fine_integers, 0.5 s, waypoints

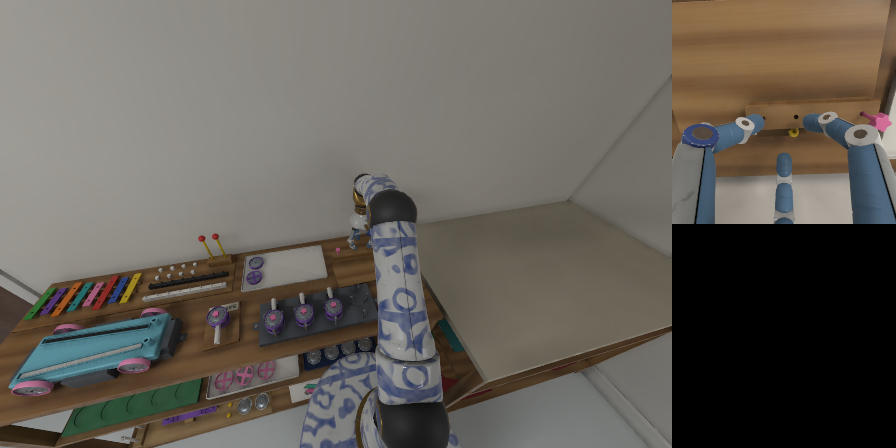R 603 -100 842, -11 2 -99, 52 85 -4, 48, tips 0 -32 146, 27 15 146, -29 17 146. Base. Camera 22 132 1486, 73 -17 -66, -22 -98 0
60289,-9955,84159,-8180,-29193,219,4841,0,-3204,14606,2746,1510,14617,-2866,1684,14617,0,0,0

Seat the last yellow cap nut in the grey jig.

62724,-8612,83535,-8409,-28203,737,4977,0,-3183,14615,2827,1597,14626,-2807,1668,14610,6,8,0
